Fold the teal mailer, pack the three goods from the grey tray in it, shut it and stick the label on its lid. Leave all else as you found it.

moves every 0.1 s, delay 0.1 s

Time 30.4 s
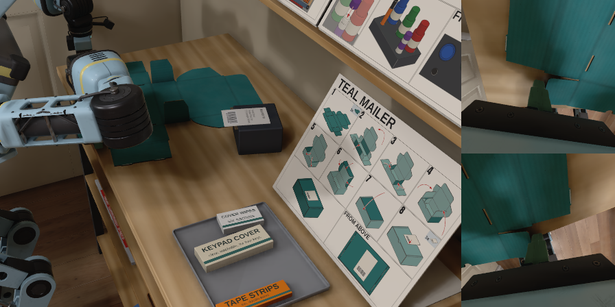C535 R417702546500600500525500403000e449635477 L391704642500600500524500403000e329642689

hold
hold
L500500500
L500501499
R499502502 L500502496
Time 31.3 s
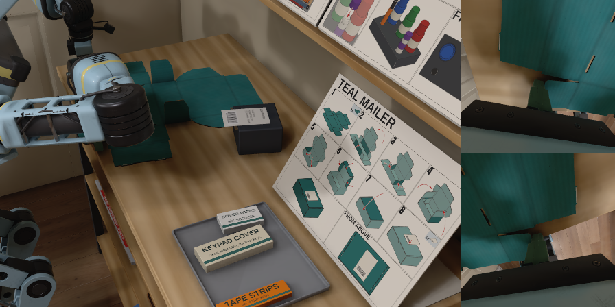C535 R417703548500600500525500403000e450635480 L392704640500600500525500403000e332643689

R496484515 L504485484
R496487517 L504487482
R495489519 L505490480
R495492520e499490522 L505493480
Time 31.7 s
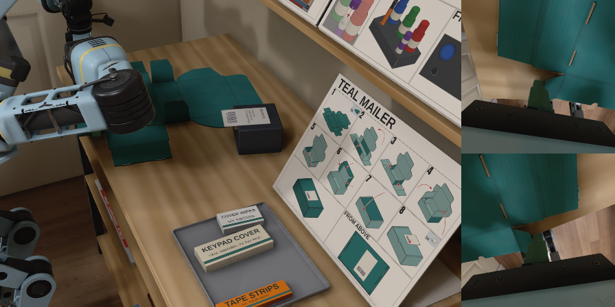C535 R415695553500600500525500403000e449631485 L393696635500600501525500403000e336639687

R495492520 L505492481
R495494520 L505494481
R495498520 L505498480
R495503520 L506503479
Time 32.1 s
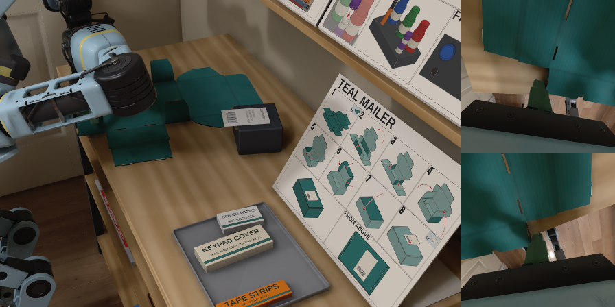C535 R413692561500600500525500403000e449628495 L395694626500600500524500403000e344636684

R494509521 L506508479
R494513520 L506512480500500500500e519501491
R495515518 L505515483e518501490
R496517514 L504517487
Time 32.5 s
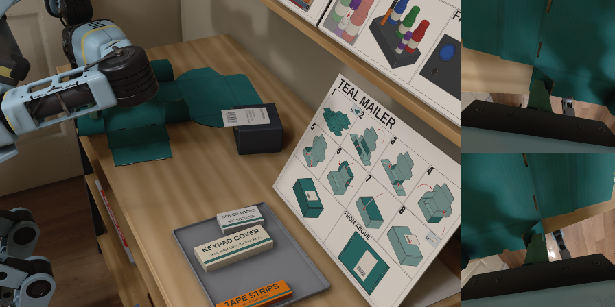C535 R411695570500600500525500403000e449629505 L398696617500600500525500403000e352637680

R498517510 L503517490
R499516506 L502516494
R499510503 L501511497
R499491501 L500491499
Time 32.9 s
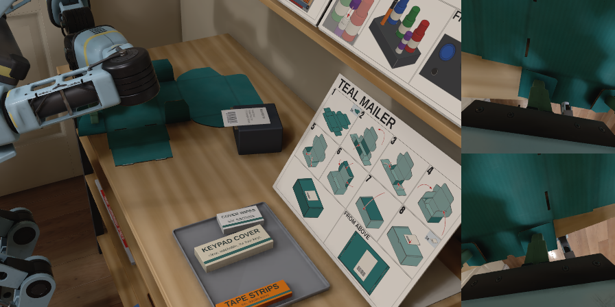C535 R410702575500600500525500403000e449633511 L399703612500600500524500403000e357639677

R500470499e496481495 L499471501
R502456495e495473488 L498456504
R503453496501500500500e495475486 L496453508
R511470516507500502500 L491469511500500501500
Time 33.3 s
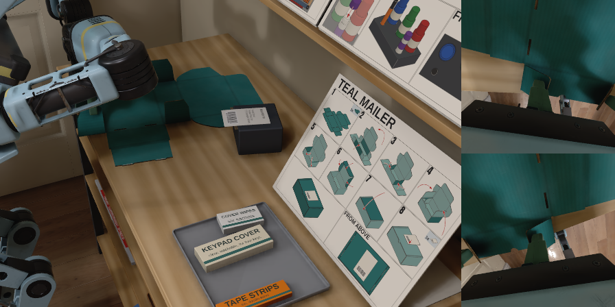C535 R410689574500600501525501403000e447624507 L398690613501600500525500403000e354632678

R518490539514500504500 L484489512499500503500
R522500550517500505500 L482499513499500504500
R522500552518500505500 L482499514
R521499552518500505500e503517508 L482498513500500503500
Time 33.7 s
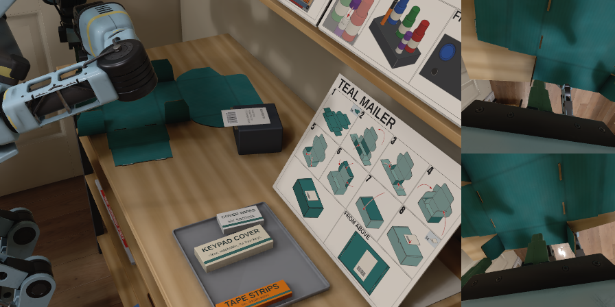C535 R418684590494598521524521405000e449631508 L392685619497600499525500403000e346632682

R521499552518500505500 L482499513499500503500
R521499552519500505500 L482500513499500503500
R522500551519500505500 L482501513499500503500e479501507
R521504549519500504500 L482503512499500503500
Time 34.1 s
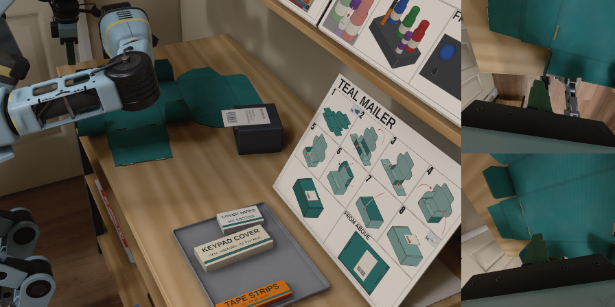C535 R428683612487588546522547415000e450640513 L384684625493600498525500403000e337633686

R518512545517501504500 L484507511500500503500
R512528530511501503500 L490513508500500502500
R506540513505500501500 L497518504
R501529504e499514502 L500512501
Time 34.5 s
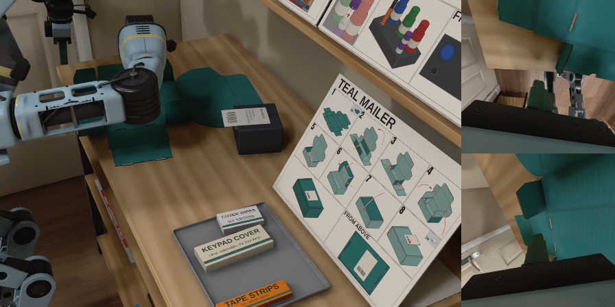C535 R435691628484577562518564425000e449653518 L379689629490599497525500403000e332637688

R500511501 L500504500
hold
hold
R500477500 L503487488
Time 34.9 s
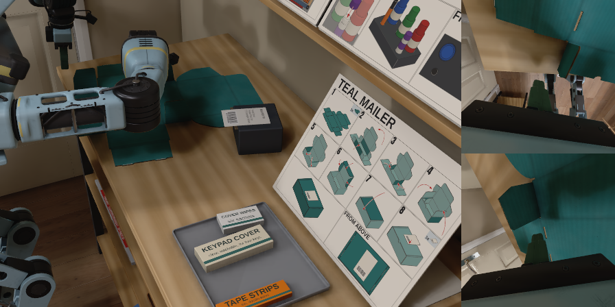C535 R435696628484576562519564426000e449653518 L378691629490599497525500403000e332637688

R501462499 L506478477
R501490499 L508494473
R501530499 L508517476
R500531501 L505518486500499500500e516504495
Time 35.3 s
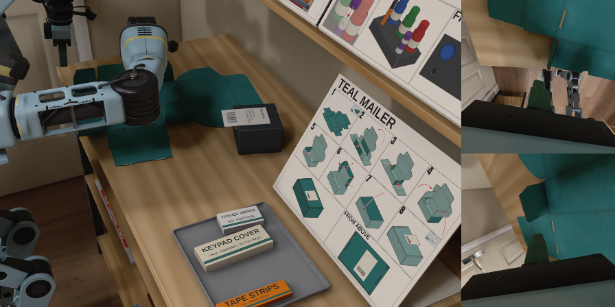C535 R435688628484576563519565426000e449650518 L380686621490599498525500403000e340633685

R500511501 Le504499498
hold
R499500499
R500503500 L501501500
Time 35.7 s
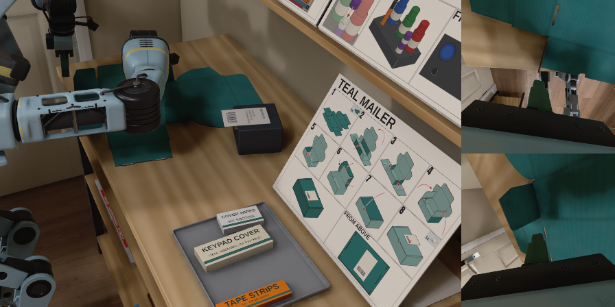C535 R435696628484576562519564426000e449654518 L381691617490599498526500403000e344634683

R501511500 L503504501
R500519500 L504507501
R500521500e499509501 L503505501
R500516500e499506502
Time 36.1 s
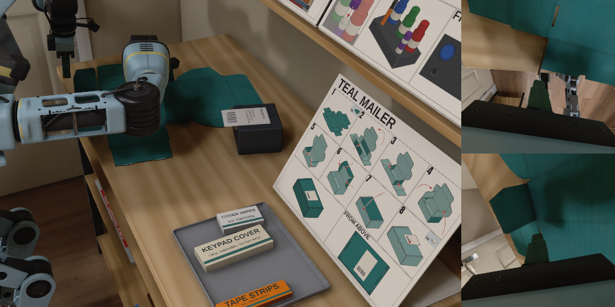C535 R435701628484577562519564426000e449657518 L382692618490599497526500403000e345635683

R500509500e500502499
hold
hold
hold
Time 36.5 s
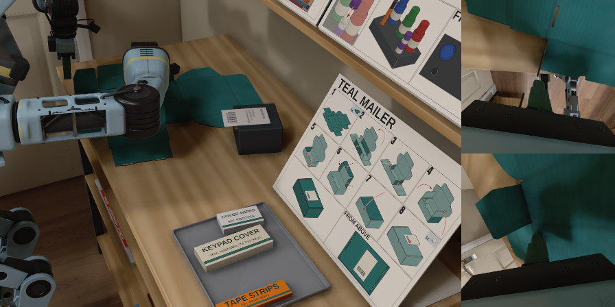C535 R435704628484576563519565427000e449657518 L383693618490599497526500403000e345636683

hold
L503500501
L507500502
L509496503
L511490503
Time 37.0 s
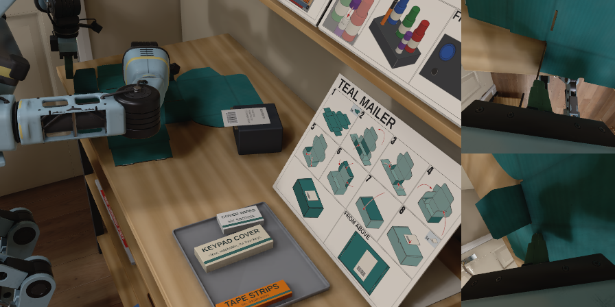C535 R435704628484576563519565427000e449657518 L385692618490599497526500403000e345636683

L515487504
L519487505
L524489507e508494495
L527491508e510495494
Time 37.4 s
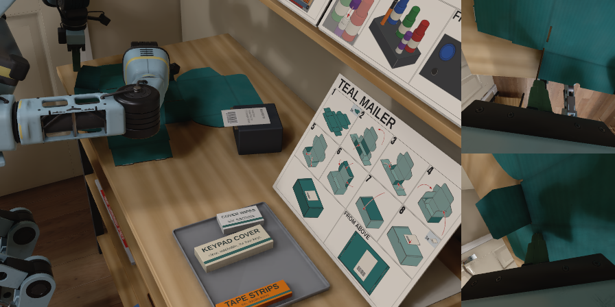C535 R436704628484576563519565427000e449657518 L392686620489599497526500403000e348633681

L529495508e512496493
L530500509
L529505509
L528509508
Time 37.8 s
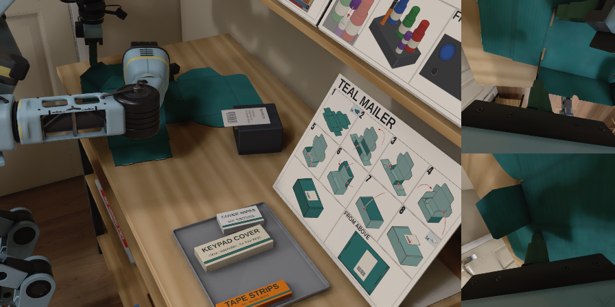C535 R436704628484576563519565427000e449657518 L403685623489599497526500403000e352632679

L523511507
L518512505
L511512504
L505511502
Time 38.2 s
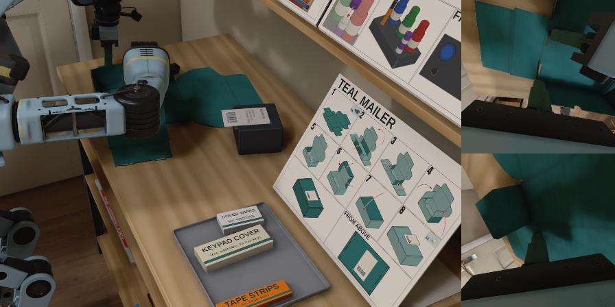C535 R436704628484576563519565427000e449657518 L412688625490599498526500403000e357634676

hold
hold
hold
R504492483499499500540
